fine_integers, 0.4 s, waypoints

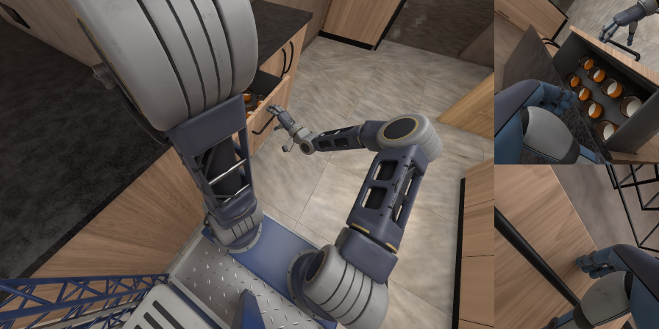R 682 273 87, 25 77 -58, 18 55 81, 81, tips 13 -10 103, 18 88 105, 3 90 105, -11 90 102. L 405 427 283, 0 0 -100, -100 0 0, 81, tips 13 10 103, 18 -89 104, 3 -89 105, -11 -90 102. Camera 118 37 689, 42 28 -86, 55 -83 0
68224,27272,8731,4170,26404,13554,8060,1252,-1038,10328,1753,8810,10458,332,8964,10527,-1054,8993,10217,40524,42715,28294,22201,-22207,-23,8060,1261,1027,10332,1775,-8898,10428,336,-8947,10526,-1057,-9013,10209

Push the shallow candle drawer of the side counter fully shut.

68174,36386,8707,4213,26446,13454,8060,1251,-1032,10330,1853,9010,10358,329,8961,10529,-1056,8987,10219,40543,42734,28280,22202,-22213,-10,8060,1261,1027,10332,1775,-8898,10428,336,-8947,10526,-1057,-9013,10209
